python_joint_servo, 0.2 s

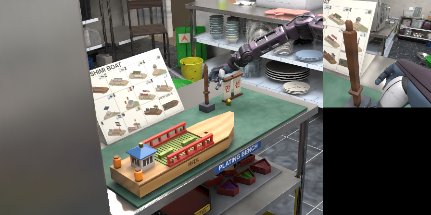R joints 90 46 -119 71 80 -14 72, 661 -230 934, 20 54 -82, 94 -35 0, 24, tips 13 14 104, 13 65 105, 5 37 62, -8 34 55, -18 33 50. Torso joints 694. Base. Camera -49 1428 1673, 46 -78 -42, -88 -48 -7
arm.servo_j([1.564, 0.796, -2.071, 1.243, 1.401, -0.251, 1.262])
arm.gripper.move(0.024)
arm.move_thumb(0.013, 0.014, 0.104)
arm.move_index(0.013, 0.065, 0.105)
arm.move_middle(0.005, 0.037, 0.062)
arm.move_ring(-0.008, 0.034, 0.055)
arm.move_little(-0.018, 0.033, 0.050)
torso.move(0.694)
base.move(0.000, 0.000, 0.000)

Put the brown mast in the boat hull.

arm.servo_j([1.558, 0.784, -2.068, 1.234, 1.386, -0.252, 1.278])
arm.move_thumb(0.012, 0.013, 0.104)
